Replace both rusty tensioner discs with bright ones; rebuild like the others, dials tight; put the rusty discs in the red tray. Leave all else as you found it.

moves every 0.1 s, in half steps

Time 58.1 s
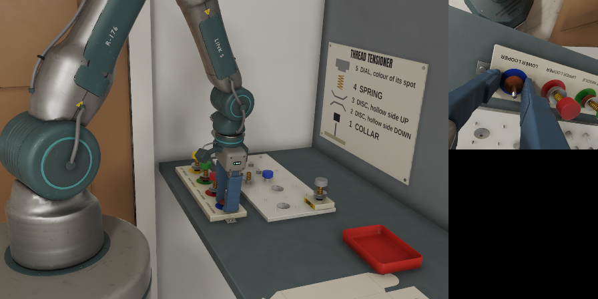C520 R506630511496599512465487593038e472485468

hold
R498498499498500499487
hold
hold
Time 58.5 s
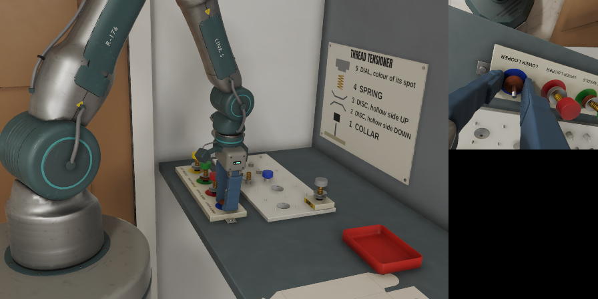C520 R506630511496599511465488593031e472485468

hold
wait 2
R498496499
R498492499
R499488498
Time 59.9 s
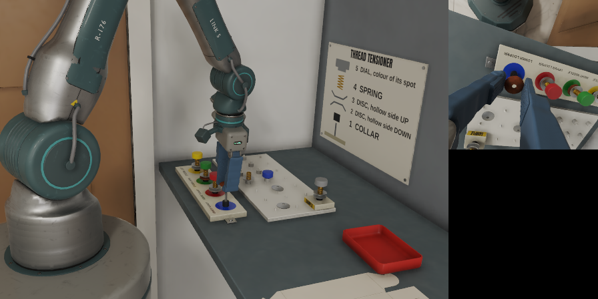C520 R506618511496599511465488593030e466480462

hold
R498496499
hold
hold
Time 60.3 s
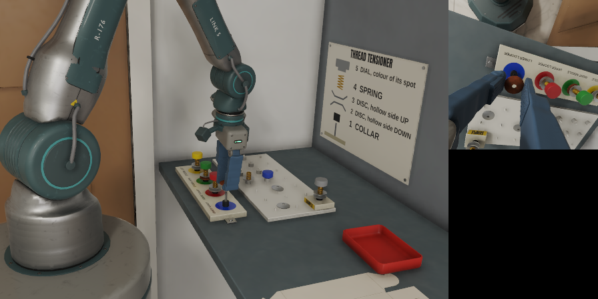C520 R506618511496599511465488593030e465480462

R504492495
R515488490
R539488480
R563490468
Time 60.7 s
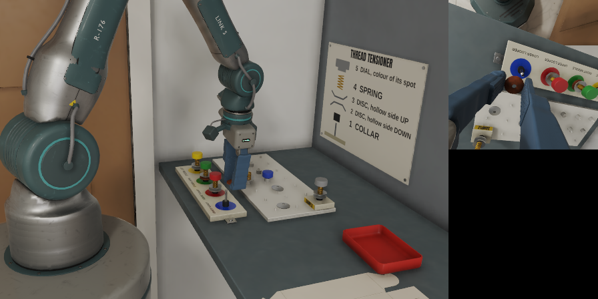C520 R512616508495599511465488593030e467479460

R584494461501500498500
R593500455
R596502454
R596500452
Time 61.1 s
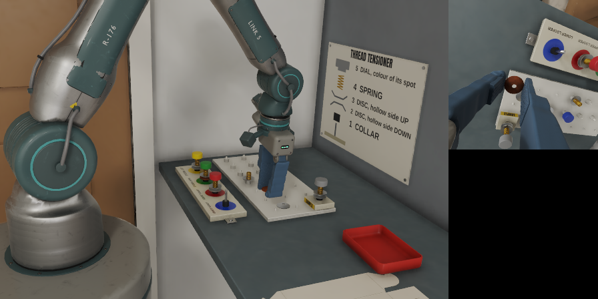C520 R532616499496599512465487593030e477483457

R598498452
R598500454
R596500454
R596500454
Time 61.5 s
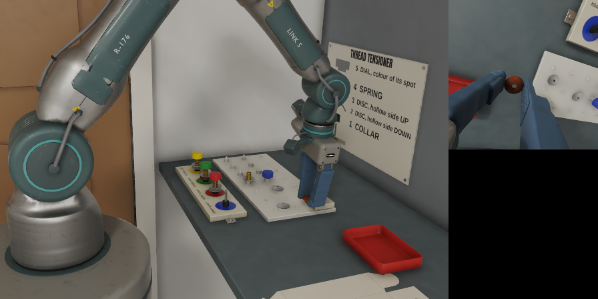C520 R554617489496599511465488593030e488489454

R596500454
R596500454
R596500452
R596500454
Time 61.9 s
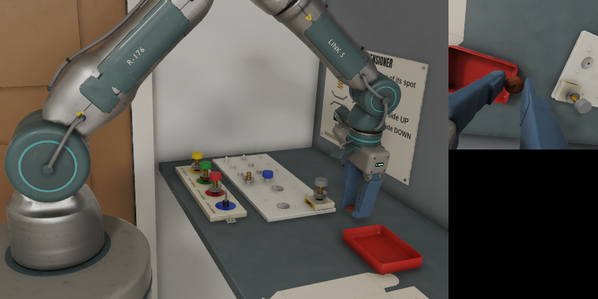C520 R575618479496599511465488593030e501497450

R590502459
R579504464
R553504473
R530502483
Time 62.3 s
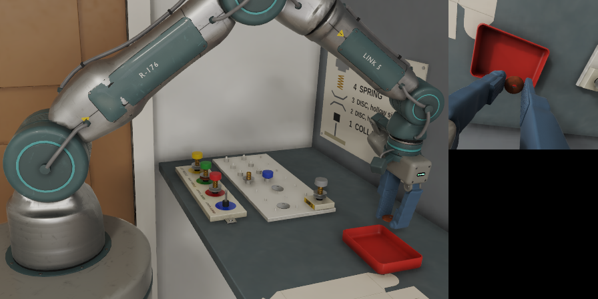C520 R590619472496599511465488593030e511507447

R510500492
R501498498
hold
hold
R493504496
